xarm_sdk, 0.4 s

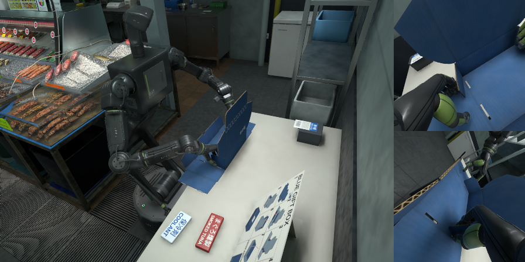R 468 -98 19, 44 1 -90, 14 99 8, 0, tips 13 35 125, 21 49 124, 4 52 124, -13 49 122, -27 50 109. L 448 188 35, -4 -23 -97, -99 15 0, 52, tips 15 -14 124, 21 -81 125, 4 -80 126, -13 -81 122, -27 -82 110. Base. Camera 849 -871 870, -42 68 -60, 88 48 -7
right.set_servo_cartesian([467.8, -97.6, 19.0, 174.9, 25.4, 169.5])
right.set_gripper_position(0)
right.move_thumb(13.5, 35.1, 125.3)
right.move_index(20.7, 48.6, 124.4)
right.move_middle(4.3, 51.6, 124.2)
right.move_ring(-13.1, 49.0, 121.7)
right.move_little(-27.5, 49.6, 109.4)
left.set_servo_cartesian([447.6, 188.0, 35.2, 179.8, -13.7, -98.6])
left.set_gripper_position(458)
left.move_thumb(14.9, -13.9, 124.5)
left.move_index(20.7, -80.9, 125.2)
left.move_middle(4.0, -80.4, 125.8)
left.move_ring(-12.8, -80.9, 121.5)
left.move_little(-27.3, -82.1, 109.6)
base.move(0.0, 0.0, 0.0)

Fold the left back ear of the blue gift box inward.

right.set_servo_cartesian([467.0, -100.2, 5.4, 175.6, 24.5, 169.8])
right.move_thumb(15.3, 45.0, 122.8)
right.move_index(20.9, 47.8, 124.2)
right.move_middle(4.3, 51.7, 124.2)
right.move_ring(-12.2, 48.0, 120.9)
right.move_little(-27.7, 49.6, 109.4)
left.set_servo_cartesian([453.0, 117.4, 31.8, 185.6, -7.2, -86.4])
left.set_gripper_position(447)
left.move_thumb(14.9, -14.1, 123.7)
left.move_index(20.8, -79.3, 125.2)
left.move_middle(4.1, -80.3, 125.8)
left.move_ring(-12.8, -80.7, 121.5)
